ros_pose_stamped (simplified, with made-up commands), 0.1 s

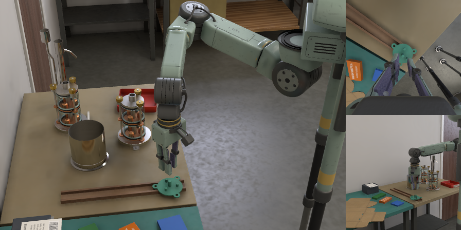R 543 236 98, 0 0 -100, -54 -84 0, 20. Base. Camera 267 1300 1026, 20 -80 -57, -97 -24 0
pose: {position: {x: 0.5433, y: 0.2362, z: 0.0980}, orientation: {x: 0.960, y: -0.279, z: 0.000, w: 0.002}}
gripper: {position: 0.0197}
base: {forward: 0.0000, left: 0.0000, turn_left: 0.000}

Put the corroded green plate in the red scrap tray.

pose: {position: {x: 0.5416, y: 0.2389, z: 0.0720}, orientation: {x: 0.967, y: -0.253, z: -0.002, w: -0.001}}
base: {forward: 0.0001, left: -0.0001, turn_left: 0.000}
